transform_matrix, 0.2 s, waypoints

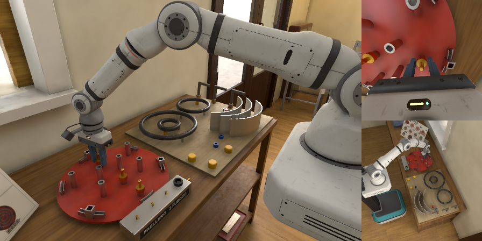R 706 238 46, 0 1 -100, 99 14 0, 32. Base. Camera 96 593 535, 52 -72 -46, -81 -59 0
matrix: -0.136 0.991 0.001 0.706 0.991 0.136 0.006 0.238 0.005 0.002 -1.000 0.046; gripper: 0.032
base: 0.000 0.000 0.000

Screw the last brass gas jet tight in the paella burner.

matrix: -0.599 0.801 -0.002 0.706 0.801 0.599 0.005 0.238 0.006 0.002 -1.000 0.046
